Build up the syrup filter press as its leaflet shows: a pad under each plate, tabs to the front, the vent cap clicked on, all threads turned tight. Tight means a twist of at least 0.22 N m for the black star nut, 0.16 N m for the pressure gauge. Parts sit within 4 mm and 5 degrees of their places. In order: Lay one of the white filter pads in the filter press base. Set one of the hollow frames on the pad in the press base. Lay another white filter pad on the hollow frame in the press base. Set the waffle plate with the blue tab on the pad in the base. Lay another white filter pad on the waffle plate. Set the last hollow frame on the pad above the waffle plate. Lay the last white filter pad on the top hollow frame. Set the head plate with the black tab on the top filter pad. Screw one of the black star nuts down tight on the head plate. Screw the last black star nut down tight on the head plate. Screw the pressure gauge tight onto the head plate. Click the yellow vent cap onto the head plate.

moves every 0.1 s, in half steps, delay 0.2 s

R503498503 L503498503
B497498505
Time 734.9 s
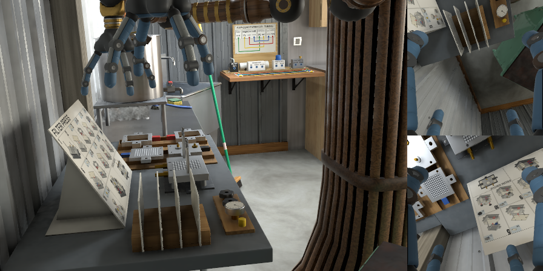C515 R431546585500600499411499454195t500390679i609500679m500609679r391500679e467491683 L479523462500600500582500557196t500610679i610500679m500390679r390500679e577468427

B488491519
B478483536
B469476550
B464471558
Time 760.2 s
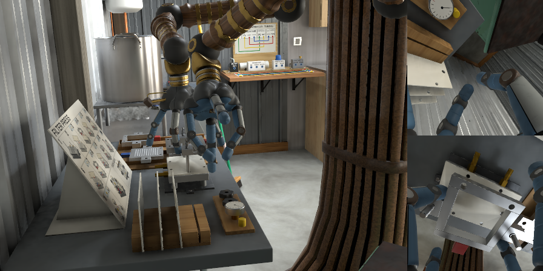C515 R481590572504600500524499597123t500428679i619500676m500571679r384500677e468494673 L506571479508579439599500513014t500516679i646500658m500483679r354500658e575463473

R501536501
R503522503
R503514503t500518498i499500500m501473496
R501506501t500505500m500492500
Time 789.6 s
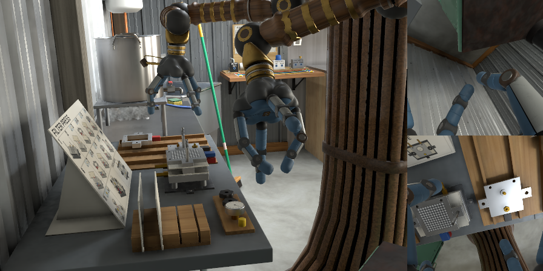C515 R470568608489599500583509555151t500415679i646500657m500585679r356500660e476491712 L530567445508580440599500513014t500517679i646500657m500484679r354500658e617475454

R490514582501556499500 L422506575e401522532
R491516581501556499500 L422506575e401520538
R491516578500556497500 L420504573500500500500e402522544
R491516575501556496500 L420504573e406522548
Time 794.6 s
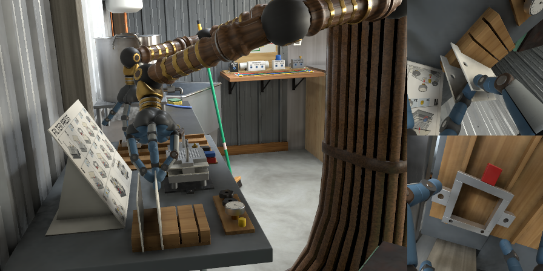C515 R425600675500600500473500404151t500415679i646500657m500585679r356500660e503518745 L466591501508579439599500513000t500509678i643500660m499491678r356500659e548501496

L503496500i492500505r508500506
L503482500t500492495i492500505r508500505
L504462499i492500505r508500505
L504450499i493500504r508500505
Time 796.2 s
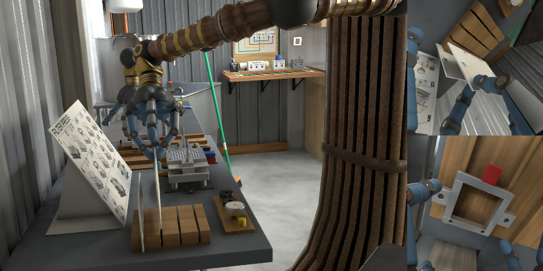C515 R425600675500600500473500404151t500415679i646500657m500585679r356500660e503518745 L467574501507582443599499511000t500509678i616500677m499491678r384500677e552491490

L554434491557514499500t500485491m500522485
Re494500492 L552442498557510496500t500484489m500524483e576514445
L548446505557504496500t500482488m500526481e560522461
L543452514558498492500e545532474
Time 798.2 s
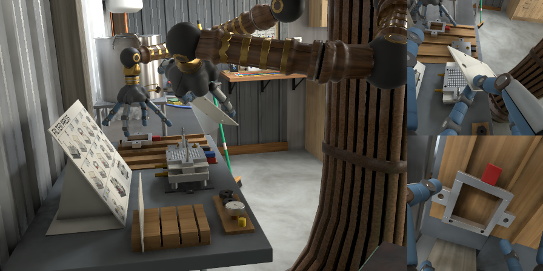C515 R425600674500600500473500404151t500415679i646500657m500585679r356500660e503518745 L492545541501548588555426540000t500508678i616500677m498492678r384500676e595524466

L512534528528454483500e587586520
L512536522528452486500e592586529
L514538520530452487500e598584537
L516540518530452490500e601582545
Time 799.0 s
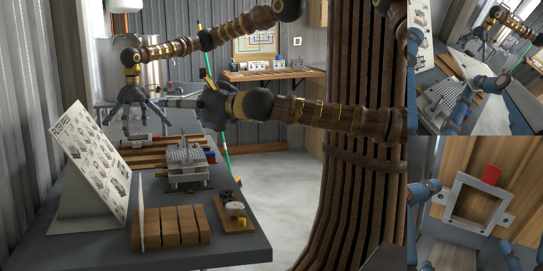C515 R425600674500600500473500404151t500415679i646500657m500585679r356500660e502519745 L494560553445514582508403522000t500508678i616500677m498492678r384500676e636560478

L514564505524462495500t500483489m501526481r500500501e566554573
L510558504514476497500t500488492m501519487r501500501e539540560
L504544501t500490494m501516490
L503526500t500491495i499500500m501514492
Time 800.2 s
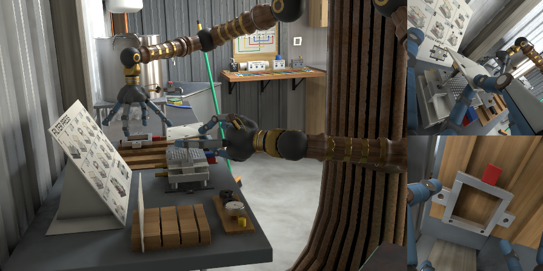C515 R425600674500600500473500404151t500415679i646500657m500585679r356500660e502518745 L497580554418500557500400501000t500510678i616500677m499492678r385500678e659579503

L503514500502498510500t500488492m500517489e498516528
L503518497500500503500t500489494i499500500m500515491e496504504
L501512499t500492496m501511494r500500501e496500499
Le496500499
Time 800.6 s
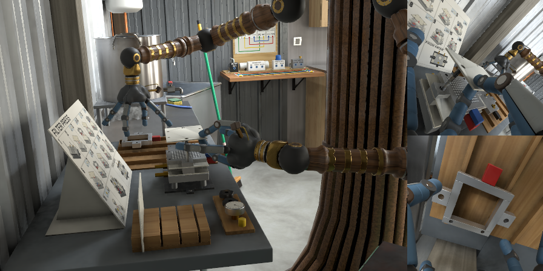C515 R425600675500600500473500404151t500415679i646500657m500585679r356500660e502519745 L496583554416491554511401499000t500509678i616500677m499492677r385500677e660586516

Lt500492495i501500500r501500500
hold
R503500500t500502500m500497500r498500498 L503500500
R504512499t500505500m500495500 L504508499501500501500t500491494m500512492e494504506
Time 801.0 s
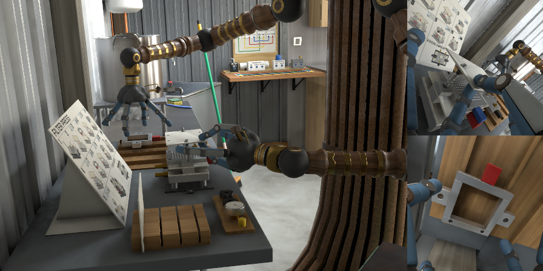C515 R425600674500600500473500404151t500415679i646500657m500585679r356500660e502518745 L496584554416491554510401499000t500510679i615500677m499492678r385500678e660586516

R503526497m500495500 L504518499504500504500e494508511
R503532497r497500497 L503522500504500504500e493508516
R501532499i499500501m500495500r497500497 L501520499503500503500e493506513
R503530500t500509500i495500505m500484500r500500499 L504518499504500499500e494500497
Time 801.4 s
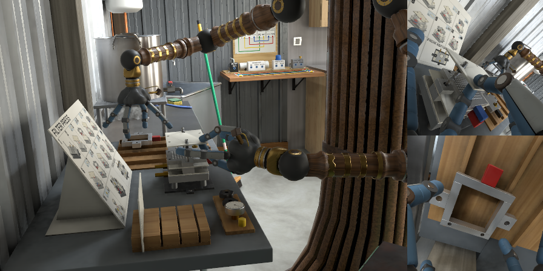C515 R425603674500600500473500404143t500419679i646500657m500582679r357500661e502520744 L496586554416489554512401498000t500510678i616500677m499492677r385500677e660587517

R504526499t500501500i501500500m500497500r496500496 L503518500504500493500e497492480
R504514499t500505500i501500499m500495500 L503514500503500486500e498480459
Rt500498500m500496500 L504512499503500480500t500489494m500512493r499500500e498470439
Rt500509499i499500501m500482498r497500498 L501512499503500483500t500486492m501515491e495470442
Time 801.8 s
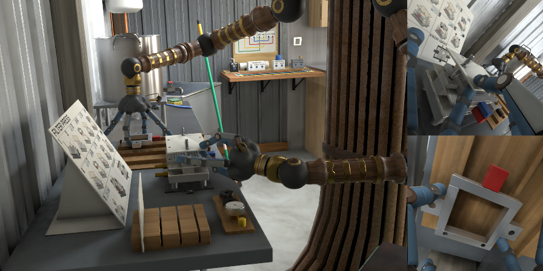C515 R425611674500600500473500404129t500424679i644500659m500573679r360500663e503524743 L496591554416489553510401495000t500510678i616500677m499492677r385500677e659587517

Rt500518498i496500503m500469495r502500501 L501508499501500487500t500489494m500512493e491476455
Rt500523497i493500506m500465492r506500505 L501500499t500496498m500504498r501500500
Ri491500507m500467493r508500506 L501494499t500501500m500499500
Rt500527496i492500506m500463492r508500506 L501494499500500500500t500501499m500498499
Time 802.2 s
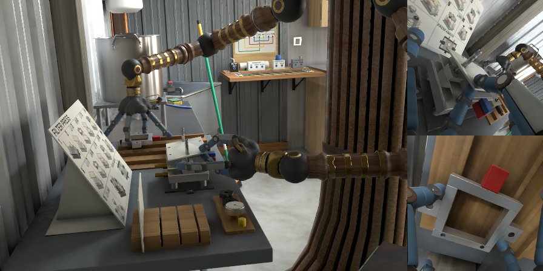C515 R426611674500600500473500404125t500425679i642500661m500569679r359500662e503524743 L496593554416499554497400493000t500510679i616500677m499493677r384500677e659580505

Ri492500505r508500506 Lt500502499m500498499
Ri493500504r508500505 Lt500502499m500497499
Ri493500504 Lt500503500i504500498m501494501r496500498
Ri492500505m501463491r502500501 Lt500503500
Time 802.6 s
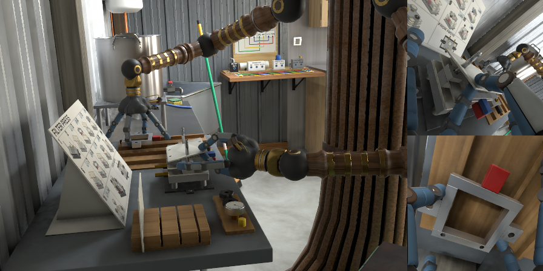C515 R425611674500600500473500404123t500426679i632500669m500569679r368500669e503524743 L496593554415500553496400493002t500513679i616500677m498492677r385500677e659579503

R501490499i492500504r504500502 Lt500501500m501492502
R501474499i494500503r505500503 Lm501492503
R501456499 Lm501491504r499500500
R504450499i496500502r504500502 Lm501490505
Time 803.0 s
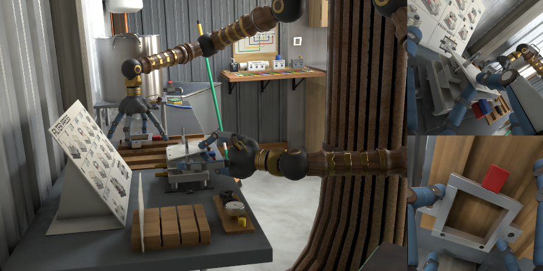C515 R425611674500600500473500404123t500426679i623500674m499568679r373500672e503524743 L496592554415500553496400493005t500516678i619500676m498491675r382500675e659579503

R504454499 Lm501489505
R503470500 Lm502489505
Ri498500501r502500500 Lm502489505
Lm502488505
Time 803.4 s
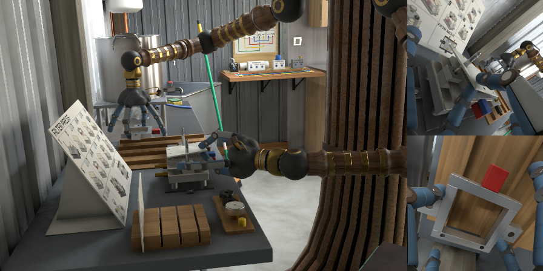C515 R426602674500600500473500404123t500426679i618500676m500568679r379500675e503520744 L496592554415500553496400493006t500515678i619500676m498490675r381500675e659579503

R501496499r503500501 Lm502488506
Rr503500501 Lm502487506
hold
hold
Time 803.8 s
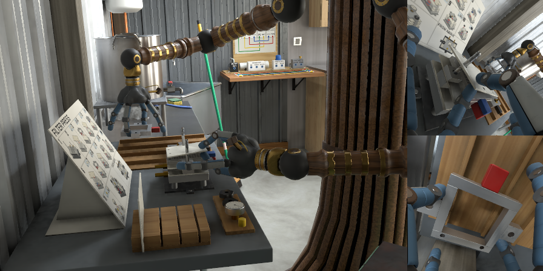C515 R425601674500600500473500404123t500426679i616500677m499568679r382500676e503520744 L496592554415500553496400493007t500515678i619500676m498489676r381500675e659579503

Lm502487506
hold
Lm503487506
Lm503487505
hold
Lm503487505
R506492497 L506504497m503486505
R518480490501502499500e497486503 L525504494
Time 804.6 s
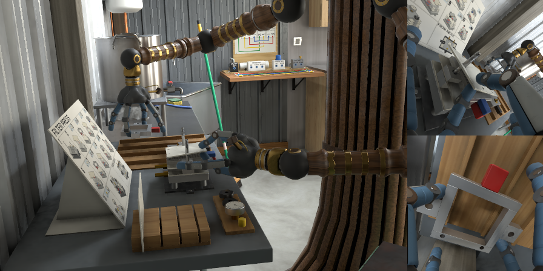C515 R425601674500600500473500404123t500426679i616500677m499568679r384500677e502520744 L496592554416500553496400493008t500516678i619500676m498488677r381500675e659579503

R534466480500504497500e500486506 L544502487497502500500
R558458464499504499500e506492508 L549486470490512496500m501494502e528466463
R579458451499506499500e506496508 L545470451480522492500m498507497e506434416
R587460440500506497500e501498501 L525460440470532488500i504500498m498511496r497500498e472416391
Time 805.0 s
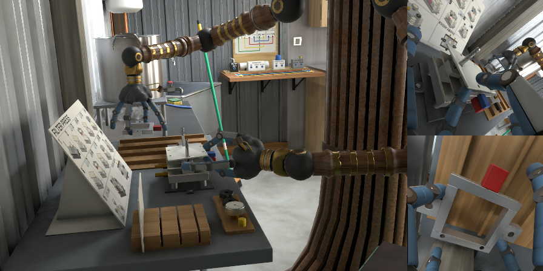C515 R429598672501600500472500404123t500426679i616500677m499568679r384500677e503518745 L501593553416501554496400494020t500516678i619500676m501476681r381500675e663578503

R583462433499504496500e493500493 L505456438464538485500t500501500i515500491m499508497r486500493e441416395
R575464426499504496500e483500483 L494456438462540482500i517500490r480500488e422406396
R567460420499502496500e471498469 L492454442462540485500i516500489r481500488e412388398
R553454412499498496500e456494454 L494454444463538486500i513500490r487500490
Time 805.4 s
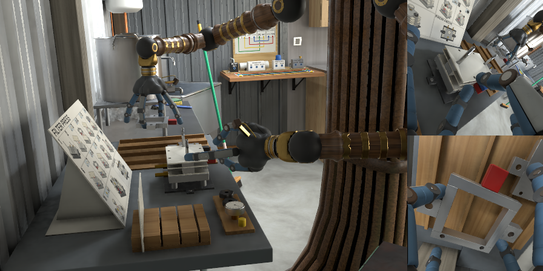C515 R447590659501600499468499405123t500426679i616500677m499568679r384500677e504518747 L507586541430521569488402517013t500516678i624500673m499483679r377500673e659561482

R538450406499496496500e446490441 L492454445463538486500i510500492r492500493
R527450401497494497500e440484430 L492456448462540488500m501499501r495500496
R519454398499492499500e437480419 L494458449463542489500t500500501
R517460397499492499500e439484410 L492462451463542489500i501500499
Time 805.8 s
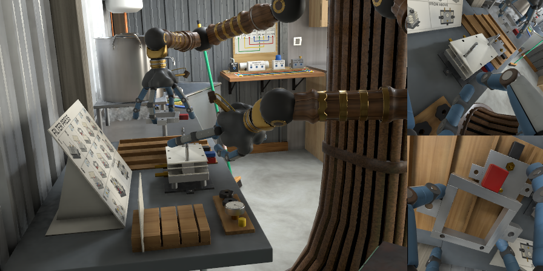C515 R458581640503600498468499405123t500426679i616500677m499568679r384500677e495517738 L506577528457549575487414549013t500516678i642500660m499484678r357500660e640535462

R521464395499494499500e444486406 L492464453465542491500
R527470395500494500500e449488403 L497466458466544492500
R534476396e456492402 L498468459466544492500
R541480398499496499500e463494403 L500472460466546492500r500500499
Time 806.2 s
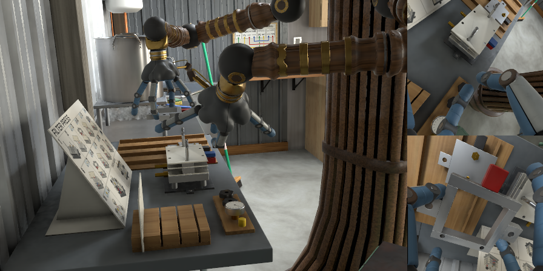C515 R462572617504600498473499404123t500426679i616500677m499568679r384500677e482512719 L504569517485572568501432573014t500516679i646500658m500483679r354500658e619511455

R545486399e469498403 L501478465467548493500
R547492400e475500400 L502482469470548496500r499500499
R548498402e480502400 L504486470470548496500r495500496
R547506412e488506407 L507488470470548496500r495500496e435438526
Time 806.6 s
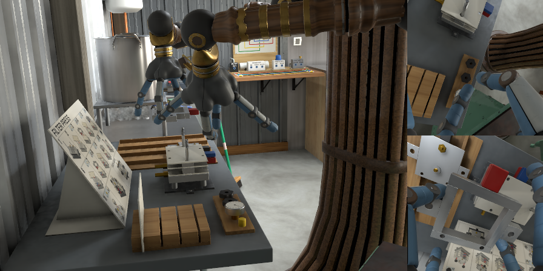C515 R470569593505600499475500403123t500426679i616500677m499568679r384500677e474511698 L504563507511587548526451583014t500516679i646500658m500483679r357500660e601493457

R542514426e495512422 L507492473472550498500r497500497e445440528
R526526456e501518450 L505494474472550498500
R511532486499498499500m502463492e504520482 L507496476470548499500
R504520501 L507498476467548499500r497500497
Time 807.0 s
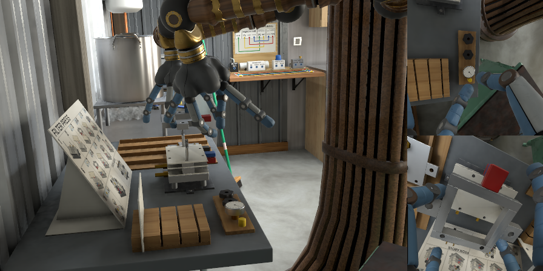C515 R480571573505600499475500403123t500426679i616500677m499568679r384500677e471512678 L505561499526594521556468576014t500516679i646500658m500483679r354500658e589479462

L505500477467546499500
L505502474467546499500
L505506472466546500500e480470517
R501496501 L504510470463544503500e480472517
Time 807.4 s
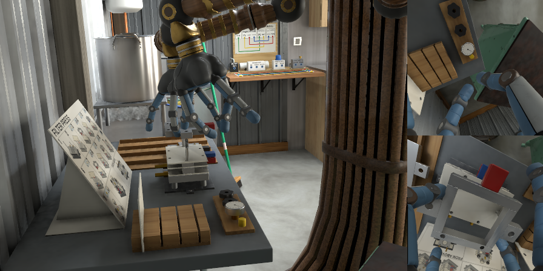C515 R481576571505600499476500403123t500426679i616500677m500569679r384500677e471514676 L506560492528595489581483556014t500516679i646500658m500483679r356500660e583471466

L505514469462540502500e482478516
L504524470465538502500e480488514
R501496501 L503534475467532502500e483516506
L504542484479520502500
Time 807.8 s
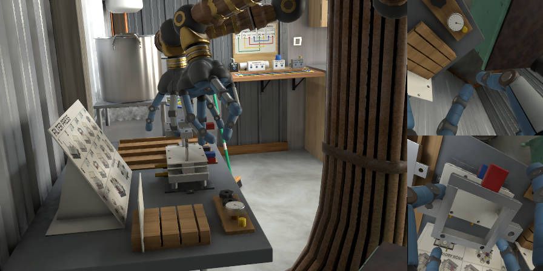C515 R481576571505600499476500403123t500426679i616500677m500569679r384500677e471514676 L506562483518587455596495529014t500516679i646500658m500483679r356500660e580464469

L503542494492508503500
L503526500
hold
L504498501500500500500
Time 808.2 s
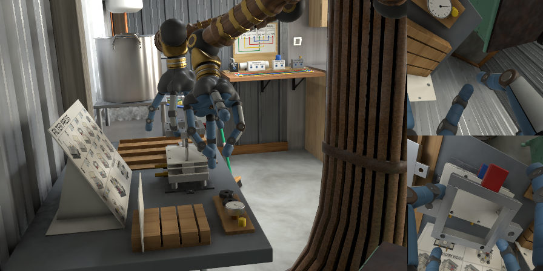C515 R481576571505600499476500403123t500426679i616500677m500569679r384500677e471514676 L506570479508579439599500513014t500516679i646500658m500483679r356500660e578468470

hold
hold
hold
R501496501
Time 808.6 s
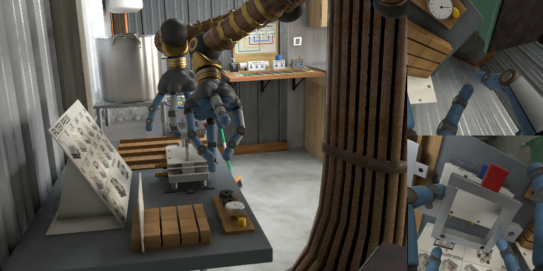C515 R481576571505600499476500403123t500426679i616500677m500569679r384500677e471514676 L506571479508579439599500513014t500516679i646500658m500483679r356500660e578468470

R501496504 L501498504
R501496504
hold
hold
hold
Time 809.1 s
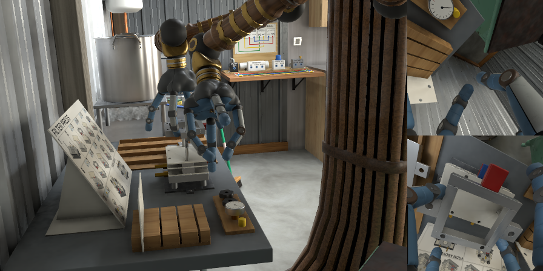C515 R481576571505600499476500403123t500426679i616500677m500569679r384500677e471514676 L506571479508579439599500513014t500516679i646500658m500483679r356500660e578468470

R501498501
R501502501500502503500
R503506503
R504508501500500500500
R503508503
R501506501
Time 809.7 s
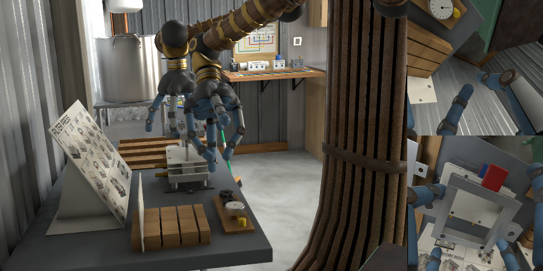C515 R481577571504600499475500403123t500426679i616500677m500569679r384500677e472515676 L506571479508579439599500513014t500516679i646500658m500483679r356500660e578468470

R501506501
R501506501
R501506501
R501506501m500463491
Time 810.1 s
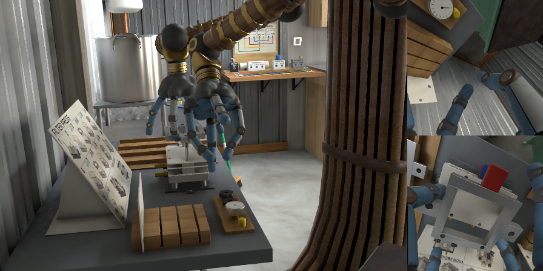C515 R481580571504600499475500403123t500426679i616500677m500569679r384500677e472517676 L506571479508579439599500513014t500516679i646500658m500483679r356500660e578468470

R503506503
R503506503
R501508501
R501508501
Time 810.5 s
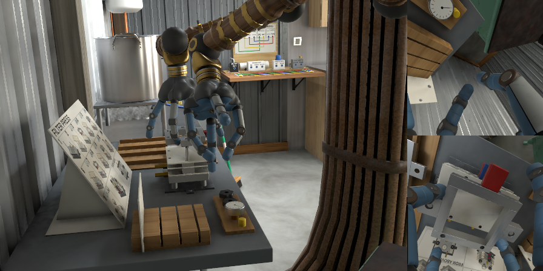C515 R481582571504600499475500403123t500426679i616500677m500568679r384500677e472518677 L506571479508579439599500513014t500516679i646500658m500483679r356500660e578468470

R503508500
R503506500
R501506501
hold
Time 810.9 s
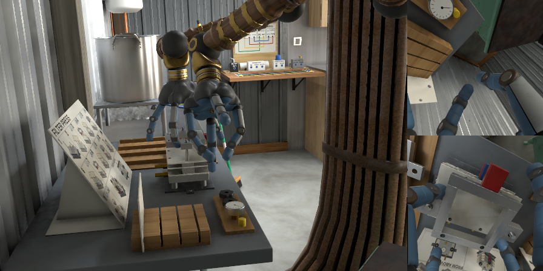C515 R481585571504600498476500403123t500426679i616500677m500568679r384500677e473519677 L506571479508579439599500513014t500516679i646500658m500483679r356500660e578468470

hold
R503498503
R503510503e500502497
R501522501e501506496
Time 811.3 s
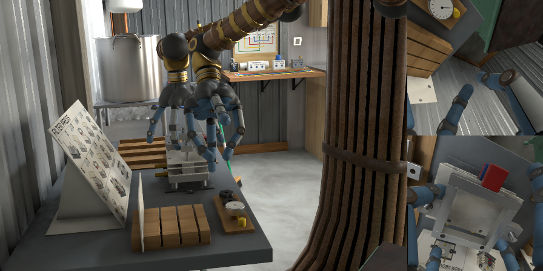C515 R481586571504600499476500403123t500426679i616500677m500568679r384500677e473520677 L506571479508579439599500513014t500516679i646500658m500483679r356500660e578468470

R501522501
R501520501
R501516501
R501512501t500520497m500472494
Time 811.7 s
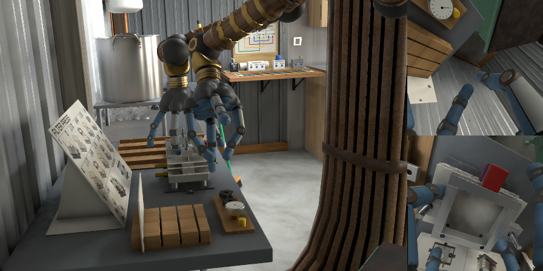C515 R481591571505600499476500403123t500426679i616500677m500568679r384500677e474522677 L506571479508579439599500513014t500516679i646500658m500483679r356500660e578468470

Rt500507499m500490499
Rt500499500m500501500
Rt500499500m500501500
Rt500499500m500502500
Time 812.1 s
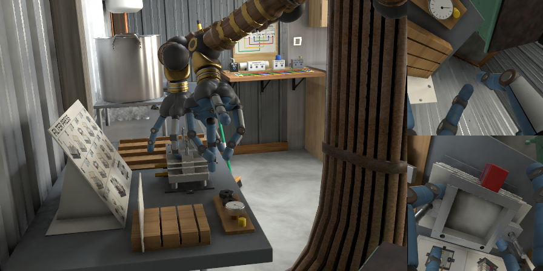C515 R481594571504600498476500403124t500425679i616500677m500569679r384500677e474523677 L506571479508579439599500513014t500516679i646500658m500483679r356500660e578468470

Rt500498500m500502500
Rt500493501i505500497m500507500r494500498
Rt500487501i517500491m500515500r482500491
Rt500486500i523500486r480500489
R503500503t500487499i521500486m500508500r480500487
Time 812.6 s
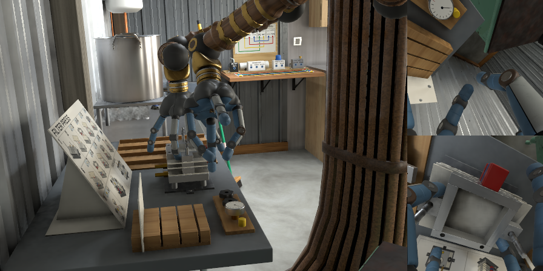C515 R481594571504600499475500403132t500421679i617500677m500572679r383500676e474523677 L506571479508579439599500513014t500516679i646500658m500483679r356500660e578469470

Rt500496499i513500489
Rt500502499i508500493r491500492
Rt500505500i505500496r494500495
Rt500505500
